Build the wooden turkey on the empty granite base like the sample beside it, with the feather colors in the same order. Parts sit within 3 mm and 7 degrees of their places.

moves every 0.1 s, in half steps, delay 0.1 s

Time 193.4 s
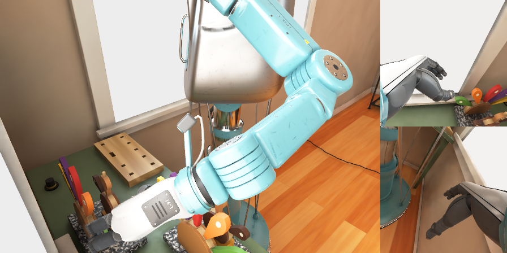C530 R536655543500600500401500485096t515488623i521606624m504606625e586541551 L467577322439563547562501578044t515483624i521424625m504424625e560542372

hold
hold
hold
hold
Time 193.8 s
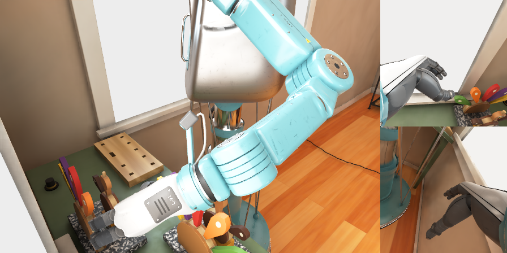C530 R537655544500600500401500485096t515488623i521606624m504606625e586541551 L467577323439563547562502578044t515483624i521424625m504424625e560542372

hold
L492486517496506499500
L481474536492510497500
L467468561486516495500
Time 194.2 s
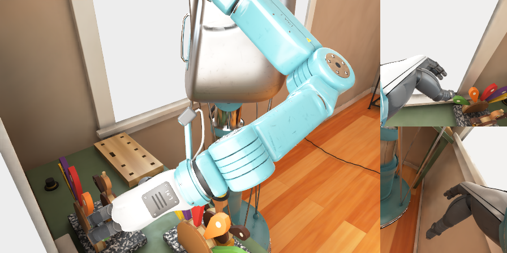C530 R537655544500600500401500485096t515488623i521606624m504606625e586541551 L466575325440565548564503576044t515483624i521424625m504424625e561541372

L456470579482522494500e501504506
L447478588482524494500e492514504
L442486589482522494500e486508492
L439494589482524494500e479506482
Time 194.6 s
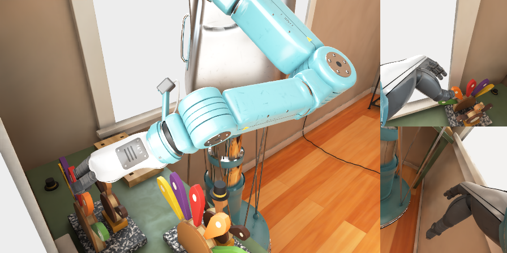C530 R537655544500600500401500485096t515488623i521606624m504606625e586541551 L457570342451573547575509565044t515483624i521424625m504424625e561541372

L437500588482524494500
L434508585482524494500
L432514581482524494500
L432522579480524493500
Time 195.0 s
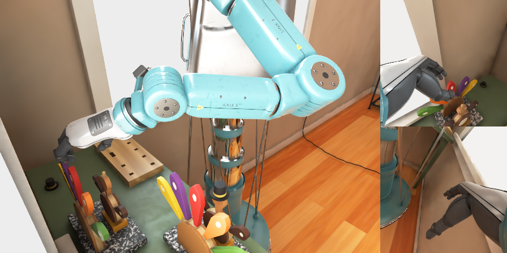C530 R537655544500600500401500485096t515488623i521606624m504606625e586541551 L444571361463582544586513549044t515483624i521424625m504424625e555543368

L430526577480524493500
L429532575482524494500
L429536572482522494500
L429542569479522494500
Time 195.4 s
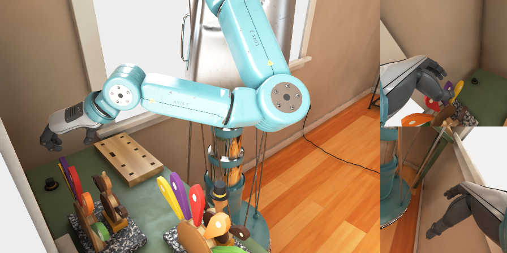C530 R537655544500600500401500485096t515488623i521606624m504606625e586541551 L429577377474589538594514531044t515483624i521424625m504424625e538550363

L428546566479524494500
L429552562482524494500
L429554559482524494500
L431560556482524494500
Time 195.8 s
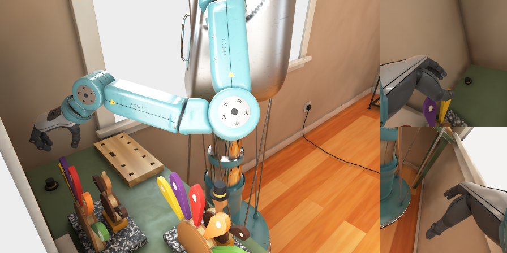C530 R537655544500600500401500485096t515488623i521606624m504606625e586541551 L414588391484595527598513512044t515483624i521424625m504424625e518555362

L432564554482524494500
L435568551482524494500
L434570548482524494500
L437576545482522494500
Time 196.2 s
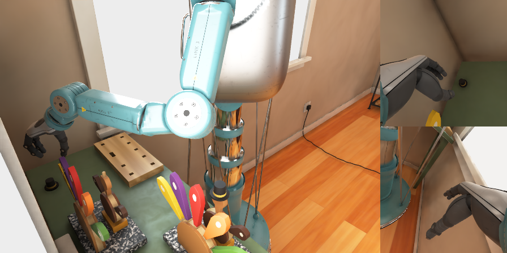C530 R537655544500600500401500485096t515488623i521606624m504606625e586541551 L400602401493598516599508493044t515483624i521424625m504424625e498558368

L441580539482522494500
L452578531484522495500
L461572526485518496500
L475560516490512497500
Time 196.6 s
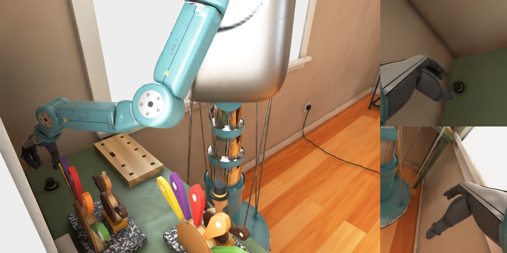C530 R537655544500600500401500485096t515488623i521606624m504606625e586541551 L388619408499600503597502476044t515483624i521424625m504424625e481557379

L488544509
L496524502
L500508500
hold
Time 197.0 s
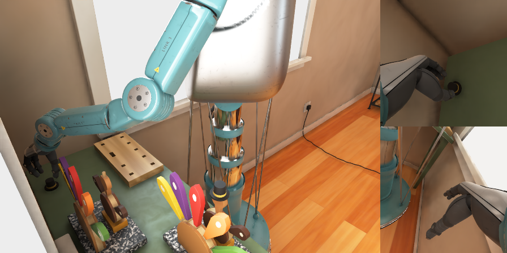C530 R537655544500600500401500485096t515488623i521606624m504606625e586541551 L385627410500600500596500473044t515483624i521424625m504424625e475557386

hold
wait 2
L500514500t500495500i500505500m500505500
L500528500
L500532500t500495500i500505500m500505500
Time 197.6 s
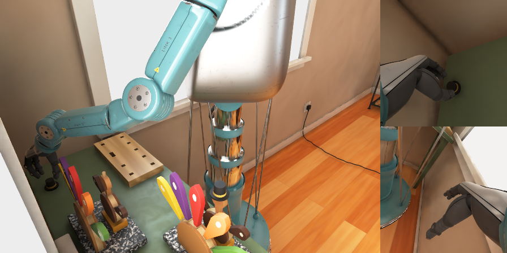C530 R537655544500600500401500485096t515488623i521606624m504606625e586541551 L386629410500600500596500473040t515481624i521426625m504426625e475557386

L500530500500502500500t500496500i500505500m500505500
L501524498t500496500i500505500m500505500
L500516500t500496500i500505500m500505500
Lt500496500i500505500m500505500
